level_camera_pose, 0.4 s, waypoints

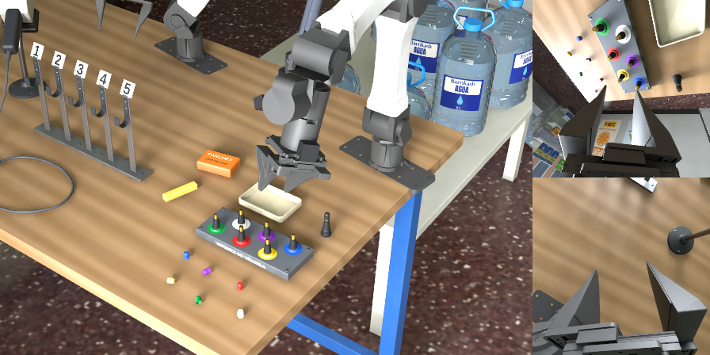R -320 904 1752, -21 84 -50, -97 -25 -1, 75. L 18 900 1186, -23 94 -25, 91 30 29, 44. Camera 1887, 0 60 80, 100 -1 0
R420726688479584450403475499075 L504725546477594475591530529044

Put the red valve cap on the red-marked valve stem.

L498728532489598485571518568044
